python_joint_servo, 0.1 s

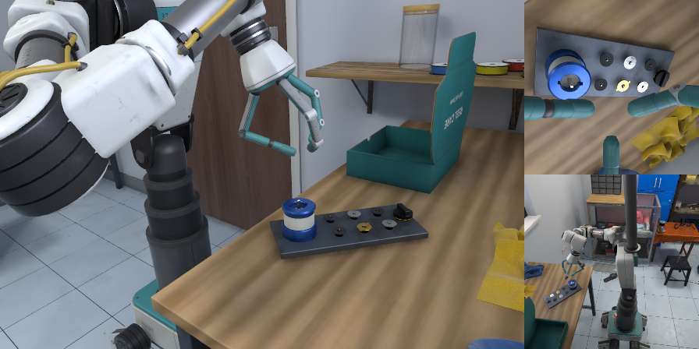R joints 74 37 -57 134 -113 104 -123, 430 -29 146, 37 19 -91, 81 42 42, 34, tips 0 -24 168, 20 11 168, -20 11 168. Torso joints 262. Camera 727 -548 379, -57 72 -39, 80 59 -6
arm.servo_j([1.300, 0.642, -1.002, 2.344, -1.975, 1.813, -2.147])
arm.gripper.move(0.034)
arm.move_thumb(0.000, -0.024, 0.168)
arm.move_index(0.020, 0.011, 0.168)
arm.move_middle(-0.020, 0.011, 0.168)
torso.move(0.262)

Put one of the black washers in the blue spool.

arm.servo_j([1.304, 0.637, -1.006, 2.337, -1.972, 1.816, -2.147])
arm.move_thumb(0.000, -0.023, 0.168)
arm.move_index(0.020, 0.011, 0.167)
arm.move_middle(-0.020, 0.011, 0.167)
